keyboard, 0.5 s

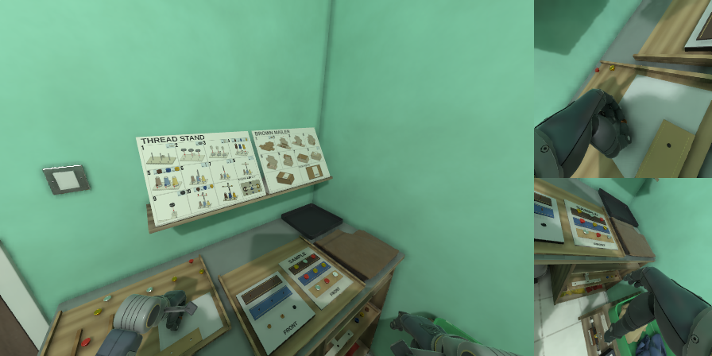R 329 528 255, 4 100 5, 21 -6 98, 96, tips 15 -12 123, 21 106 124, 4 106 125, -13 107 122, -28 104 102. L -285 629 393, 0 100 0, 8 0 -100, 0, tips 17 -34 106, 19 -57 108, 6 -43 74, -10 -40 66, -21 -39 59. Base. Camera 635, 0 33 94, 100 0 0

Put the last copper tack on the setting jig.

L> d11 r27 w1 e1 thumb 0 -5 -2 index 1 4 -1 middle 0 0 -4 ring 0 0 -4 little 0 0 -4
